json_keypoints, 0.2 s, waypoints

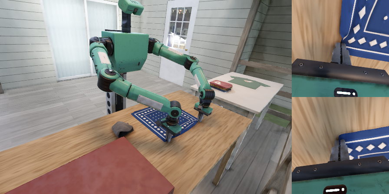R 710 -141 813, -3 0 -100, -100 2 3, 2. L 715 199 813, -3 1 -100, -100 2 3, 2. Base. Camera 1084 -690 1391, -66 61 -44, 65 75 7
{"right": {"points": [713.4, -141.4, 933.1, 721.1, -141.7, 812.8, 699.1, -141.3, 813.4]}, "left": {"points": [718.0, 198.4, 933.1, 703.8, 199.3, 813.5, 725.8, 199.0, 812.9]}, "base": [0.0, 0.0, 0.000]}

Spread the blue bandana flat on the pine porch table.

{"right": {"points": [709.4, -141.9, 946.5, 716.0, -142.3, 826.2, 696.0, -141.7, 826.8]}, "left": {"points": [712.7, 199.4, 947.5, 699.4, 200.2, 827.7, 722.0, 199.7, 827.4]}}
